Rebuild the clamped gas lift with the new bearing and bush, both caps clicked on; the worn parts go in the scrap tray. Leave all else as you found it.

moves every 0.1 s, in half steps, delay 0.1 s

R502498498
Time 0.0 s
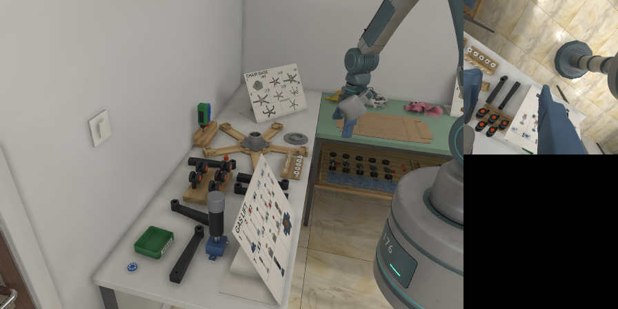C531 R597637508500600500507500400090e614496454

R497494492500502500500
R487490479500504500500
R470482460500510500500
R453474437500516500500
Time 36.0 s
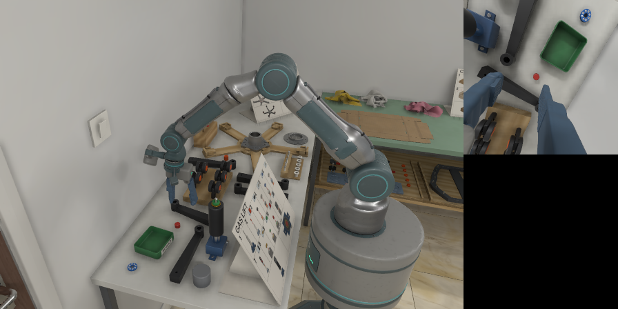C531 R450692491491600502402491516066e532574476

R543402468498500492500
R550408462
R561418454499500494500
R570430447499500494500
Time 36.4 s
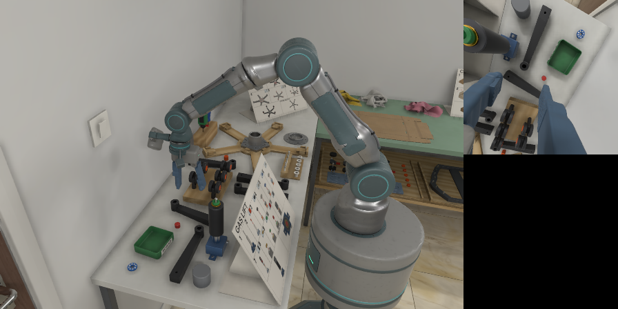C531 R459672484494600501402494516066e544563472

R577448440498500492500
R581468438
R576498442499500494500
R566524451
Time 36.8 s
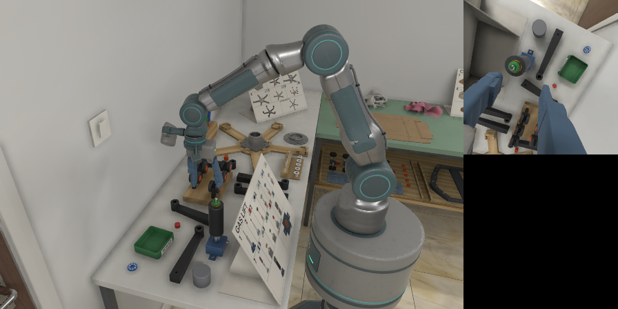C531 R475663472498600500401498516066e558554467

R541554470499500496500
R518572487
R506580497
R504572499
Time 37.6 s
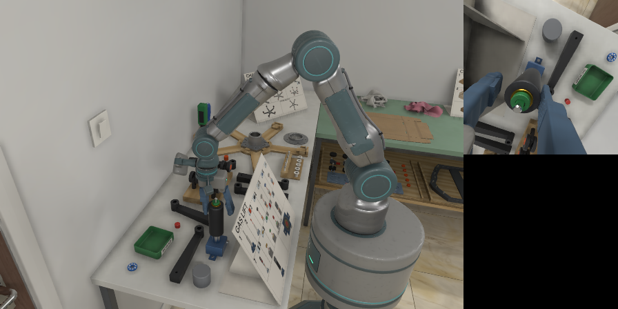C531 R482687467500600500401500517066e552557465

hold
hold
R502500500500500500475
hold
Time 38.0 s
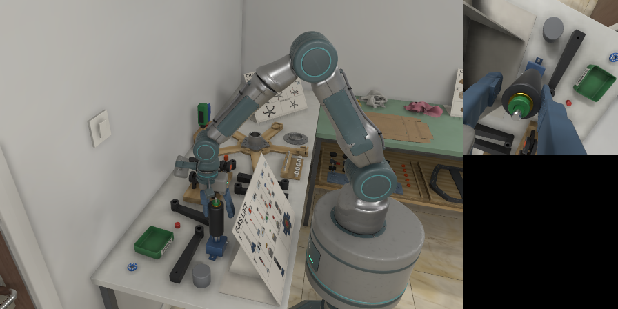C531 R483689467500600500401500517066e551558465

R502498500
hold
hold
hold
hold
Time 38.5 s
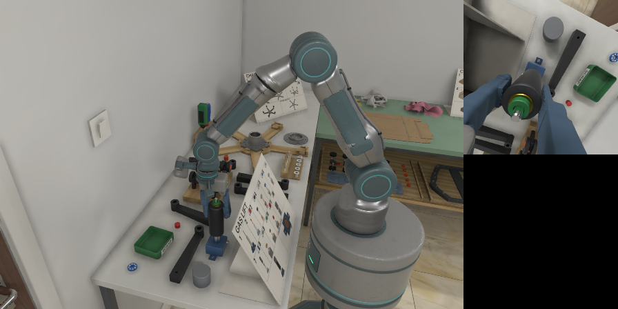C531 R483689467500600500401500517052e551558465

hold
R502480500
R502462500
R502432500
R502408500
R502396500
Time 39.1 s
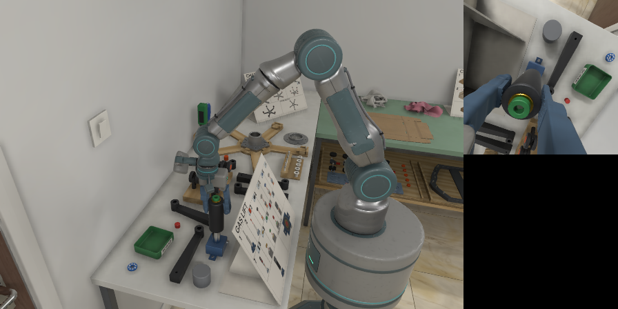C531 R483682467500600500401500517052e555556464

R500398500
R500402500
R500402500
R503406506
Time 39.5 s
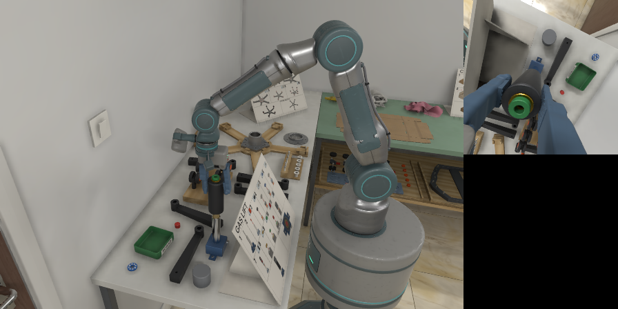C531 R483662467500600500401500517052e566551464

R505420515
R510454545
R516490572
R520526592
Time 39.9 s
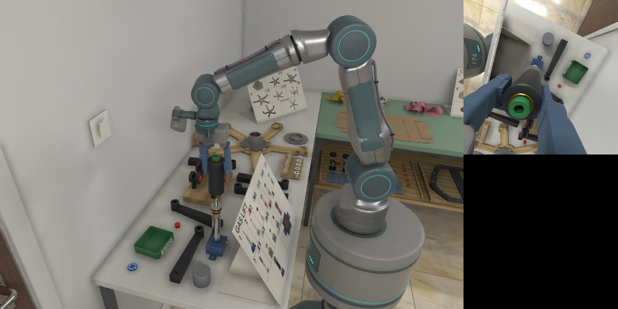C531 R483647470499600500401499516052e572548465

R522548596
R522564594
R521574588
R518580580
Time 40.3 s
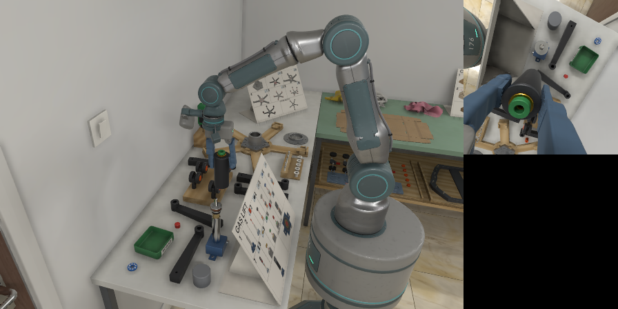C531 R487656489499600499401499516052e570549471

R516586572
R515592566
R516596558
R514600548
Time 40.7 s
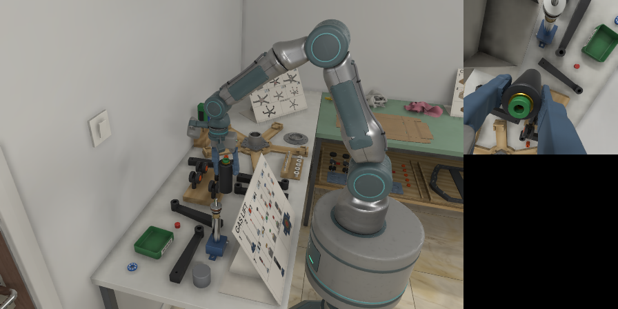C531 R490675505499600500401499516052e562554479

R510600537
R508592523
R506580511
R504564501
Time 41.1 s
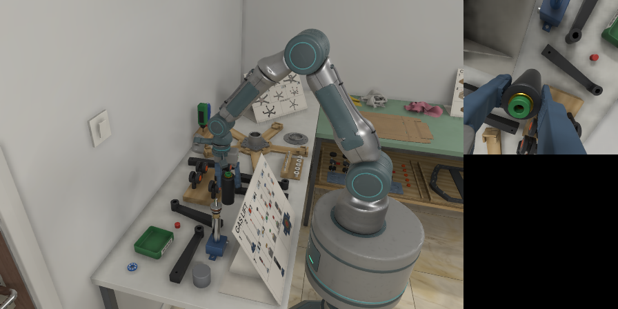C531 R492696514500600500401500517052e551561487

R502552498
R502534498
R502520498
hold
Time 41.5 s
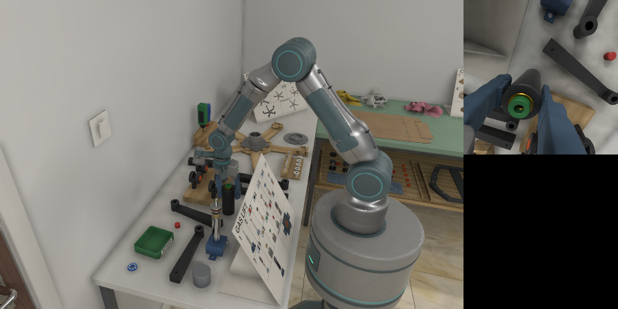C531 R492708514499600500401499517052e545567491

R502502498500500498510
hold
R502498500500500500512
hold
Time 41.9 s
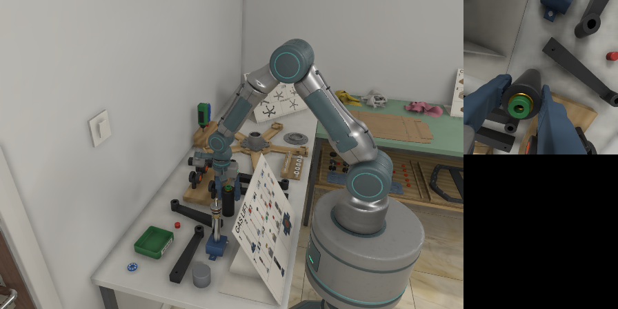C531 R492709514500600500401500517054e544568491

R504498497
hold
hold
hold
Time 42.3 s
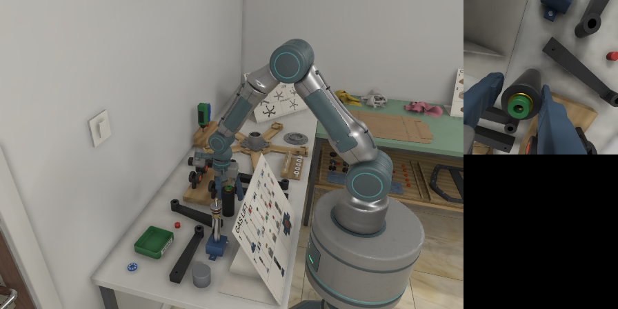C531 R492709514500600500401500517064e544568491

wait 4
R502496498
R500496498
R496492499
R494484499
R496460499
R500434498
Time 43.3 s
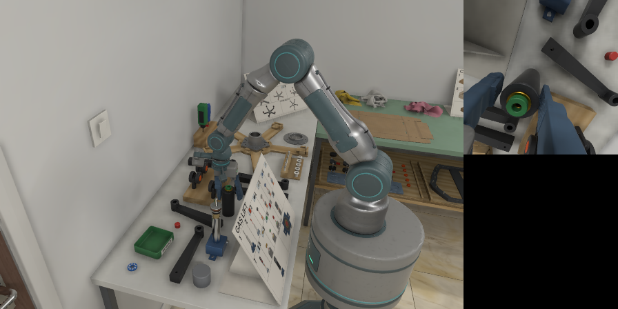C531 R491708514500600500401500517064e544568491

R501408496
R500394490
R495396468500500502500
R490406443501500504500
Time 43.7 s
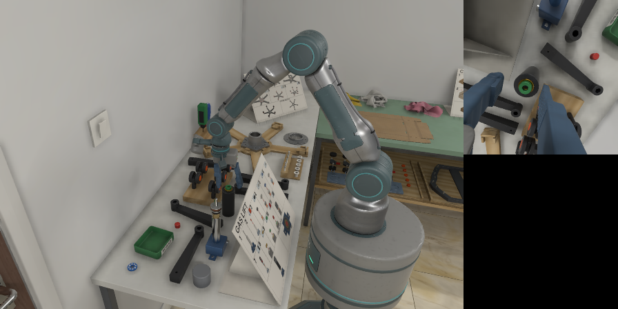C531 R491691514500600500401500517064e553560486

R490420421501498506500
R487430409501500508483
R487440403502500508500
R486448399500500508500
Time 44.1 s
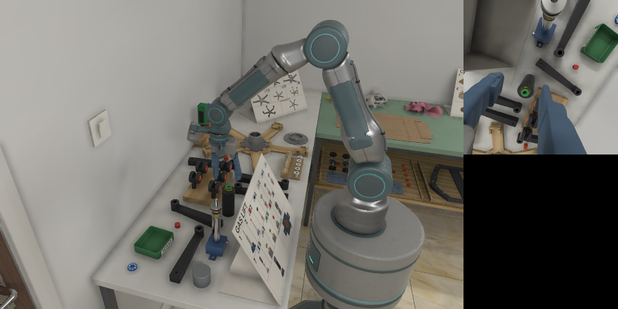C531 R488675500495600501401495516064e564552476

R485458395499500506500
R485468394500500506500
R486486402
R489504418499500504500
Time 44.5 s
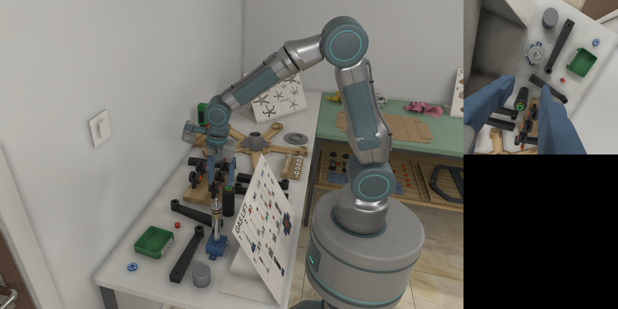C531 R485666479490599503402490517047e570549467

R492532446
R498552473
R501560491
R504550499
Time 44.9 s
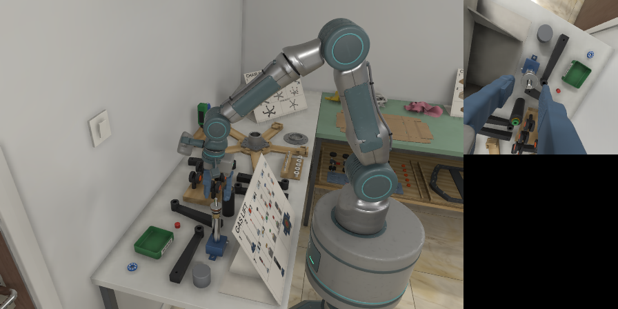C531 R483671466489599503402488517047e567550464

R506534500499498503500
R508520500
hold
hold
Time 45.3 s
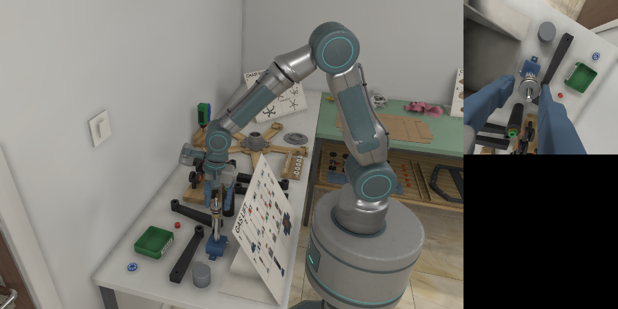C531 R484679466488599502402488516047e563552464

hold
R502498499500500500486
hold
hold
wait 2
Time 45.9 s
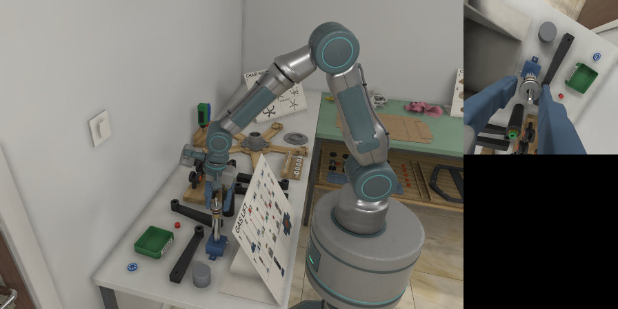C531 R484680466488599502402488516037e562552464

R501498502500500500493
hold
R502498499
hold
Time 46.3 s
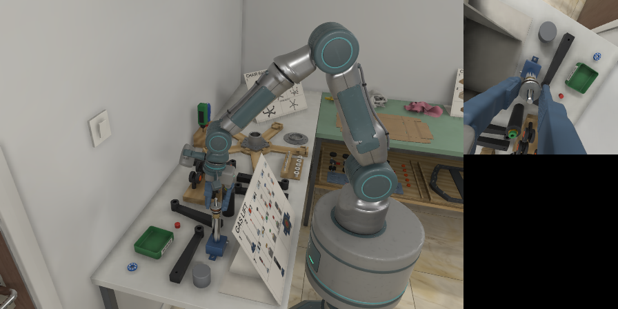C531 R484680466488599502402488516036e562552464

hold
R502482499
R502462499
R502436499
R501420502
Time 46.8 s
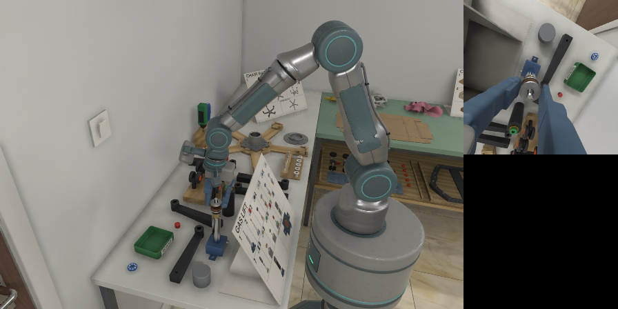C531 R484675466488599502402488516036e564551464

R490420509
R478438517
R454478533
R433516548
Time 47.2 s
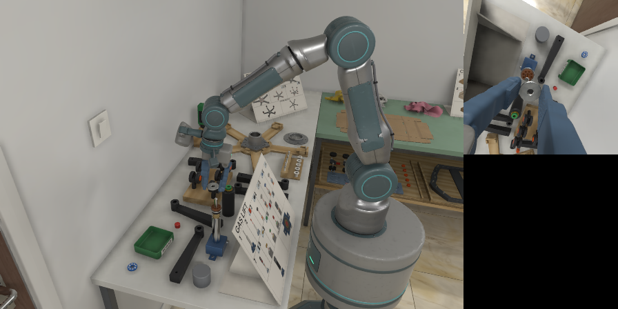C531 R481661468488599502402488516036e571549464

R425546556
R425560556
R431570551
R435576548
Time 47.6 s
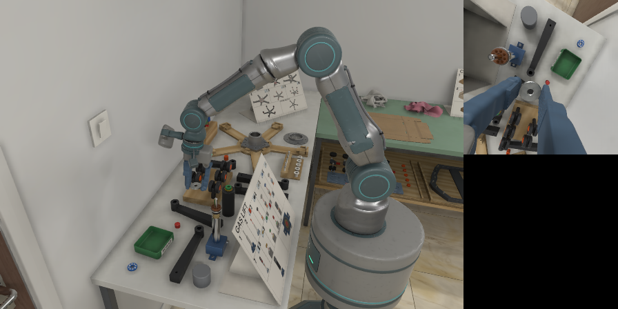C531 R465671479489599502402489516036e555556468

R438582545
R441586542
R448592538
R455594532
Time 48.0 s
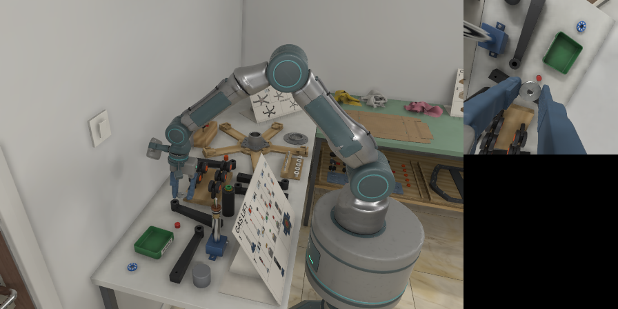C531 R452689489489599502402489516036e538568474

R467590524
R480578516
R492556507
R498534501
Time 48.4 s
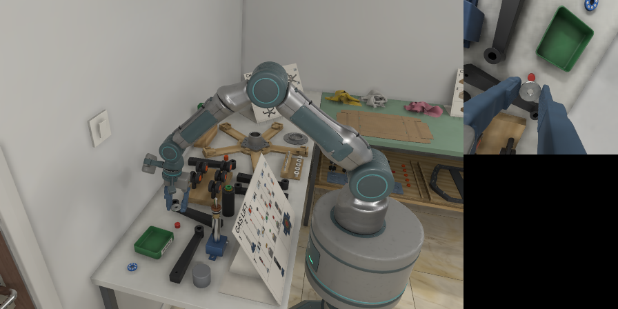C531 R446706494489599502402489516036e527581478

R501514498
hold
hold
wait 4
R504508499
